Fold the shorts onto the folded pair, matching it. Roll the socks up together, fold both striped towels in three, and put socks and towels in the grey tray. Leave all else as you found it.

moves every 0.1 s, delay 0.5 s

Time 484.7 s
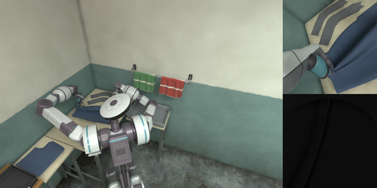C536 R426796587490596474466473410000t521545654i531562655m507561654e529785579 L319804600484588456478453415000t521457654i529437655m508439653e303715494

R506521516500500500500e499504499 L502512509497500502500t505459482e507512515
R505519513500500500500e501498500 L502512507497500502500e504516512
R503516511e503492502 L502511506498500501500e502514510
R502512508500500500500e502493502 L501509504
R502508505 L500506502499501501500
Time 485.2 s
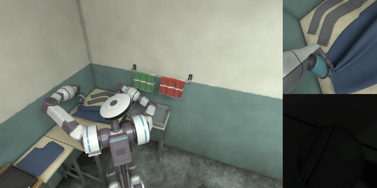C536 R430807597490595472467470411000t521545654i531562655m507561654e529787578 L320810604482585450478447418000t521457654i529437655m508439653e308718504

R502504503500501500500 L500502501
hold
hold
L499500500500500500500
hold
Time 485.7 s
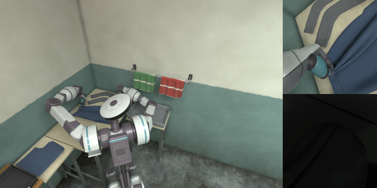C536 R431815602489595471467469411000t521545654i531562655m507561654e529786579 L321815607480582447479443420000t521457654i529437655m508439653e310724509

Ri497476488m500489494 Lt505460483
R501500500t503523491i498489495m499500498 L500499500t503474490i500510496m499499499
R501499500t501496499i499518502m498522502 Lt501502498i500486501m498486500
Rt501475500i499534500m499535500 L500499500t500524499i500467500m498470501
R500499500t502467501i499530500m500533501 L500498500t500530500i499467499m499466501
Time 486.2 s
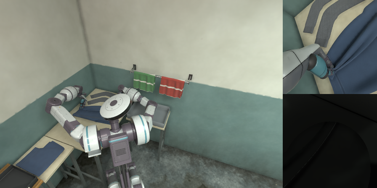C536 R432816602489595471466469411000t521545654i531562655m507561654e529786578 L321816607480582447480443420000t521457654i529437655m508439653e310724509

Rt501472500i500522498m500520499 L500498500i500475498
R500498500t500489500i500509499 L500499500t500510500i500483498m500486500
Rt500496500m500501500 Lt500501500i500488499m500492500
R500500501 L500502501i500490500
Rt500501500 Lm500495501
R499499501 L500502500i500492501
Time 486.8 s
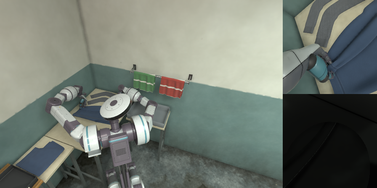C536 R432815602489595471466469411043t521527654i530589656m506592655e529786579 L321815607480582447480443420039t521473653i530414655m506413654e310724509

R500496502501500500500t500501500 L500499501501499499500
R501494503502501499500t500501500 L501497502503499499500
R501490504503503498500 L502493503505499499500
R501486505504504497500 L503488504507499498500m500501500
R502483505505505497500 L503483503510498497500i500503501m500503500
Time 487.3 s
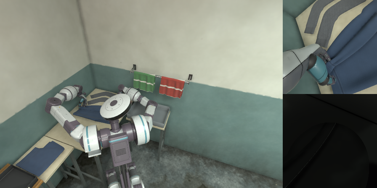C536 R432815602489595471466469411062t521516653i530598655m506598655e529786579 L321814607480582447479443420061t521483653i530402653m506401654e310723509

R501481503505506497500 L503480501511497497500i500506501m500504500
R499480501505509497500e510485501 L503480498510495498500
R498480500505510497500e512484501 L504481497509493498500i500504500
R498481500505511497500 L504481497509492498500
R496481500504511497500 L504481496509492499500
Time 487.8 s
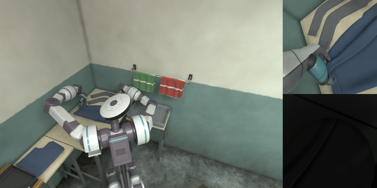C536 R433810605491597477461475411061t521517653i530598655m506598655e531782579 L322810609483587454480451415066t521483653i530395654m506398655e307721503

R495481500504511498500 L505480495509492499500
R495481500504511498500 L507481494509493499500
R494481499505511497500 L508481494509493499500
R493482499505511497500 L507482493509492498500
R494484500504510498500 L507484493508493498500
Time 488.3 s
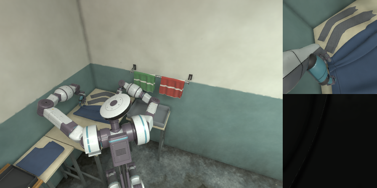C536 R432800606494599487447486417061t521517653i530598655m506598655e535775580 L324800609490594468487467406061t521483653i530401655m506402655e302716494

R494487499503508499500e504489500 L506486494506495499500
R495490500502506499500 L505490496504496500500e496498489
R497493500502504499500 L503493497503497500500
L502498498
L501499500501500499500
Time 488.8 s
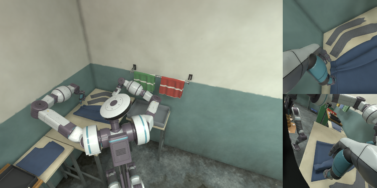C536 R429789606499600497428497430061t521517653i530598655m506598655e538768580 L328789606496599486503486401061t521483653i530402655m506402655e297710480

hold
L500500500500500500500
hold
hold
hold
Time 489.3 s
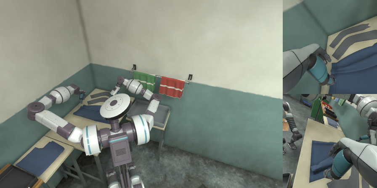C536 R427785606500600500423500436061t521517653i530598655m506598655e539765580 L330785605497600492508492401061t521483653i530402655m506402655e296710476

hold
R496500497500502500500t500499500i500502500m500502500
R490500493500504500500t500495500i500505500m500505500
R483501489500506500500t500492500i500508500m500509500
R478502487500508500500t500489500i500510500m500511500
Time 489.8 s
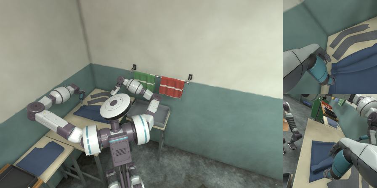C536 R427785606500600500423500436061t521517653i530598655m506598655e539765580 L331785605497600492508492401061t521483653i530402655m506402655e296710476

R473505484500511500500t500488500i500511500m500511500e493501502
R469507481500513501500t500488500i500511500m500511500e493501502
R467509481500514501500t500488500i500511500m500511500e492503502
R467511482500514501500t500489500i500510500m500511500e488502503
R467513483500515501500t500489499i500511500m500511500
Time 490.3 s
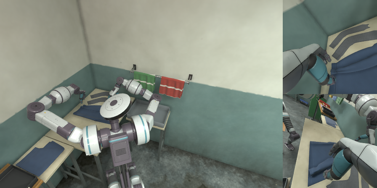C536 R423785603500600500419500441069t521514653i530603655m506603655e538766581 L331785605497600492508492401061t521483653i530402655m506402655e296710476

R467515484500515501500t500491498i500509499m500510499
R468517486501516501500i500506499
R469518488501516501500
R471521490500514501500m500501500
R472525491500512501500e483506502
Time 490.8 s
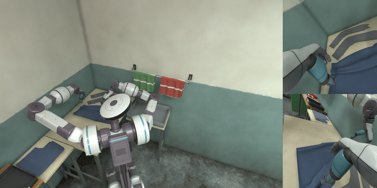C536 R404790593501600500407501464108t521493654i530622655m506622655e531767583 L331785605497600492508492401061t521483653i530402655m506402655e296710476

R474529493501512501500e485509501
R477530495501512501500e485514499
R483529499500510501500e489514498
R489524504501507501500
R496518508501504500500
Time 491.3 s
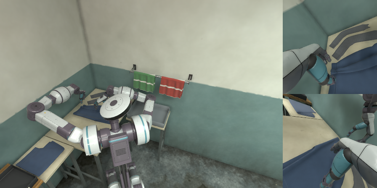C536 R389799587501600499401500490119t521486652i530630654m506630654e524769584 L331785605497600492508492401061t521483653i530402655m506402655e296710476

R500510510
R502504514
R502502517 L500500500
R502500518
R501500517
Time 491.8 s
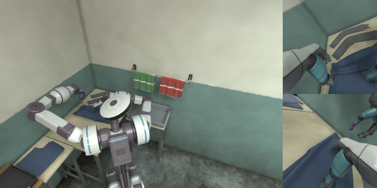C536 R378815586500600500400500509119t521486652i530630654m506630654e516776583 L331785605497600492508492401061t521483653i530402655m506402655e296710476

R501500517
R501500517
R502500517
R502500518
R501500518e499497501
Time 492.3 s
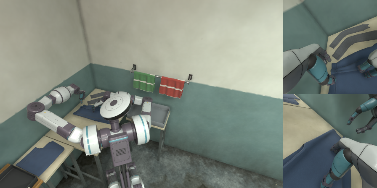C536 R379817593500600500400500510119t521486652i530630654m506630654e517776583 L331785605497600492508492401061t521483653i530402655m506402655e296710476

R501500517e499496501
R501500517e499498501
R501500517e497498501
R501500518
R501499518
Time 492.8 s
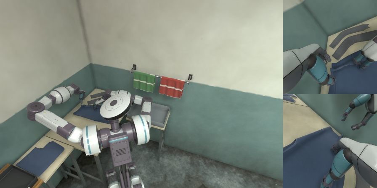C536 R380817604500600500400500510119t521486652i530630654m506630654e516776584 L331785605497600492508492401061t521483653i530402655m506402655e296710476

R502501517
R502501517
R502500517
R502500518
R501500518
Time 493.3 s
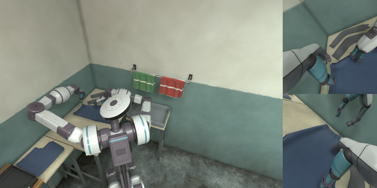C536 R380817612500600500400500510119t521486651i530630654m506630654e515775584 L331785605497600492508492401061t521483653i530402655m506402655e296710476

R501500517
R501500517
R501500516e496496501
R502497511
R503493504
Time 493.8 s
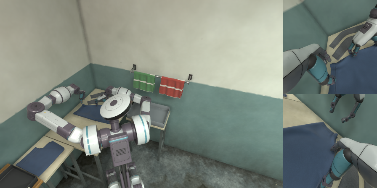C536 R381817623500600500400500510119t521486651i530630654m506630654e512775584 L331785605497600492508492401061t521483653i530402655m506402655e296710476

R504489501500501500500
R505484500
R506480498500502500500
R507478496500503500500
R508478494500503500500
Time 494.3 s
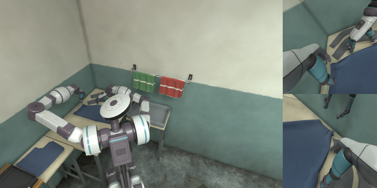C536 R382816630500600500400500510119t521486651i530630654m506630654e510773585 L330785605497600492508492401061t521483653i530402655m506402655e296710476

R508480492500503500500e511488501
R506482491500503500500e512489500
R505485491500502500500e509492500
R504490492499502500500
R503494494
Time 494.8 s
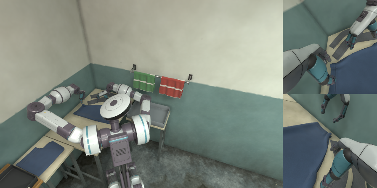C536 R385806629500600500401500514119t521486651i530630654m506630654e514769585 L330785605497600492508492401061t521483653i530402655m506402655e296710476

R501497497
hold
hold
hold
hold
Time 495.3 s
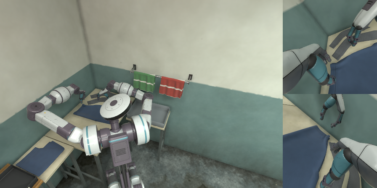C536 R388798625500600500402500518119t521486651i530630654m506630654e519765585 L331785605497600492508492401061t521483653i530402655m506402655e296710476

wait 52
R500500499t500508501i500499500m500498500 L503500497500498500500t500502500i500498500m500498500
R500500498t500511502i500495501m500495500 L507500493500496500500t500505500i500495500m500495500
R500500497t500513501i500492501m500491500 L512500488501493500500t500506500i500494500m500494500
R500500496t500512500i500491500m500489500 L515501484501491500500i500496500
R501501495500501500500t500512500i500490500m500489500 L519503480501488500500
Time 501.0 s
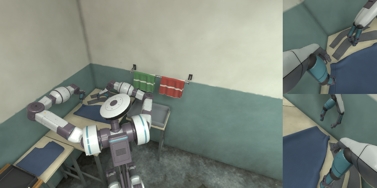C536 R388797624500600500402500518119t521486651i530630654m506630654e519765585 L331785605497600492508492401061t521483653i530402655m506402655e296710476

R501502495t500511500i500490500m500489500 L522505478501486500500
R500503495t500507500i500490500m500489500 L524505478501486501500
R500503495500501500500t500505500i500489500m500489500 L523507479501486501500e503495502
R500504494t500510500i500496500m500498500 L523508480501486500500
R500504494t500501500m500499500 L522511480501485500500
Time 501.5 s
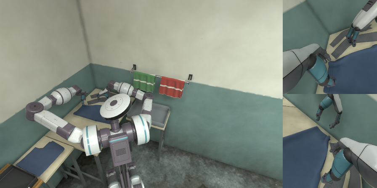C536 R388798623500600500402500518098t522502653i530620655m506620654e519765585 L336786599498600493520493402072t521488653i530396655m506396655e296708474

R500505495i500498500m500498500 L521511481501485500500
R501505495500501500500 L521512482501486500500
R501506495 L520513483500486500500
R500506495 L520514483500485500500
R500507495 L519514484501485501500
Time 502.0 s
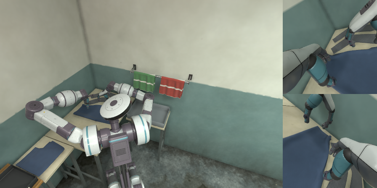C536 R388799619500600500402500520072t522515653i530607655m506608654e521766585 L350790586499600496548497413072t521488653i530396655m506396655e298703474

R500507495500501500500 L519515485501486501500e511498523
R500508495 L519516486500486500500e511502525
R500509495 L519519486500486500500e509511527
R501512495 L518522487500488500500e506521527
R501515496 L516525489499490500500e503528526
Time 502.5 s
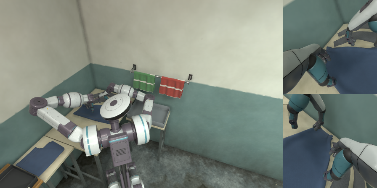C536 R389803617500600500402500521072t521512653i530604654m506604654e522768584 L361797577500600499571500429072t521488653i530396655m506396655e303700482

R500517497 L511525493499493500500e500531521
R500519498 L505524497499495500500e499526515
R500516499 L501519499e500515509
R500512500 L501512500e501505505
R500507500 L500507500
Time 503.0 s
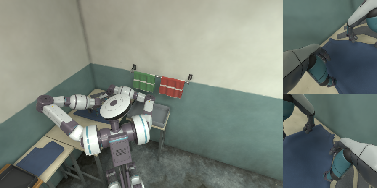C536 R389809614500600500402500522072t521512653i530604654m506604654e523771583 L371807569500600501586500448072t521488653i530396655m506396655e307708496

R500505500 L500505500
R500504500 L500505500
R500505500 L500505500
R500505500 L500504500
R500504500 L500504500
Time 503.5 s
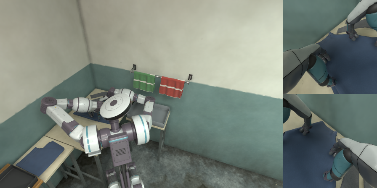C536 R389816614500600500402500522072t521512653i530604654m506604654e524775583 L372816568500600500588500452072t521489653i530396655m506396655e307716501

hold
Lt501500500
hold
Rt500500501m500501501
Rt500502500i500498500m500499500 Lt500498500i500501500m500502500
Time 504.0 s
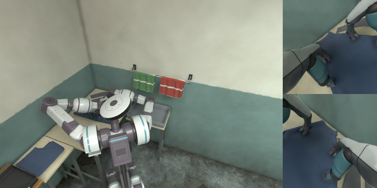C536 R389818614500600500402499522072t521512653i530604654m506604654e524776582 L372818568500600500588500452072t521488653i530396655m506395655e307717502

Rt500505500i500495500m500495500 Lt500495500i500504500m500505500
hold
Rt500505500i500495500 Li500504500m500505500
Rt500505500i500495500m500495500 Lt500496500i500505500m500505500
Ri500495500 Lt500496500i500505500m500505500
Rt500504500i500495500m500496500 Lt500496500i500505500m500505500
Rt500505500i500495500m500496500 Lt500496500i500505500m500505500
Ri500495500m500496500 Lt500496500i500505500m500505500
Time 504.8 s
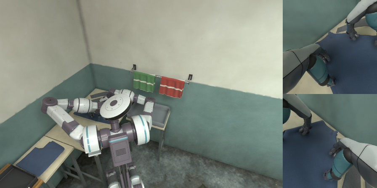C536 R389818614499600500402499522066t521514653i529600654m506601654e524776582 L372818568499600500588501452067t521486653i530398655m506399654e307717502

Rt500505500i500495500m500496500 Lt500496500i500506500m500505500
Rt500505500i500495500m500496500 Lt500496500i500506500m500505500
Ri500495500m500496500 Lt500495500i500506500m500505500
Rt500505500i500495500m500496500 Li500506500m500505500
Rt500505500i500495500m500496501 Lt500495500i500507500m500505500
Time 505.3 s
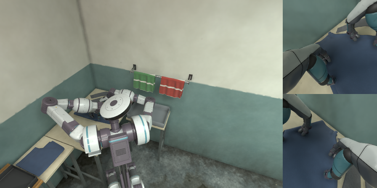C536 R389818613499600500402499521057t521518653i529595655m506595654e524776582 L372818568499600500588501452058t521482654i530403655m506404654e307717502

Rt501505500i500494500m500496501 Lt500495500i500507500m500505500
Rt501506500i500494500m500495500 Lt500494500i500508500m500505500
Ri500494500m500494500 Lt500494499i500508499m500505500
Rt500506500i500493500m500494500 Lt500494499i500509499m500505500
Rt500506500i500493500m500495500 Lt500494499i500509499m500505500
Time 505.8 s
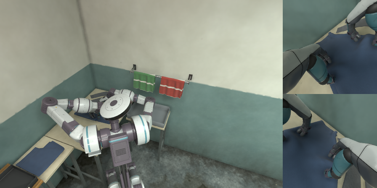C536 R389818613500600500402500521049t521521653i530590655m506590654e524776582 L372818568500600500588500452049t521479654i530410655m506410655e307717502

Rt500506500i500493500m500494500 Lt500495500m500505500
Rt500506500i500492500m500495500 Li500507499m500505500
Rt500507500i500492499m500495500 Lt500496500i500507499m500505500
Rt500507500i500491499m500494500 Lt500495500m500505500
Rt500507499i500491499m500495500 Lt500494500i500505500m500505500
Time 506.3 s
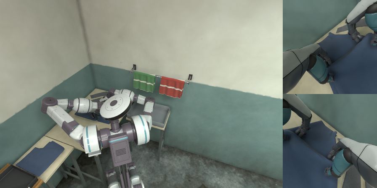C536 R389818613499600500402499521036t521527654i530582655m506583655e524776582 L372818568500600500588500452034t521473653i530418655m506417654e307717502

Rt500508499m500495500 Lt500494500i500505500m500505500
Rt500508499i500493499m500495499 L500503500500500500500t500493500i500505500m500505500
Ri500493499m500495500 Lt500493500i500506500m500505500
Rt500506500i500493499m500495500 Lt500493500i500507500m500505500
Rt500501500i500498499m500495500 Lt500492499i499507499m500505499
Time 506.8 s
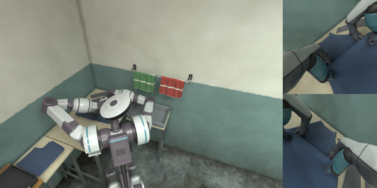C536 R389818613499600500402499521020t521534654i530573655m506575655e524776582 L372818568500600500588500452023t521468654i530425655m506424654e307717502

Rm500494499 Lt500491499i499509499m500506500
Rm500494499 Lt500496499i499503499m500506500
Rt500505499m500499499 Li500502499m500506500
Rt501518496i499490497m500496498 Lt500489497i500510497m500504498
Rt503530490i499482493m500492496 Lt502474492i499517493m500508495
